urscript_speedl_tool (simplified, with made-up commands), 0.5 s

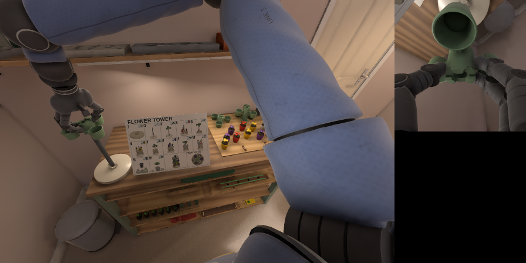R -462 326 457, -34 89 30, -64 1 -77, 40, tips 0 -32 177, 15 30 178, -15 30 178. Base. Head -25 39. Camera 647, 0 63 77, 100 0 0

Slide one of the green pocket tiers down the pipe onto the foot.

speedl(in_tool([0.045, 0.003, 0.089, 0.00, 0.01, 0.00]), a=5)
rq_move(214)
set_thumb([0.000, 0.000, 0.000])
set_index([0.000, 0.000, 0.000])
set_middle([0.000, 0.000, 0.000])
set_base([0.000, 0.000, 0.000])
set_head([0.00, 0.00])
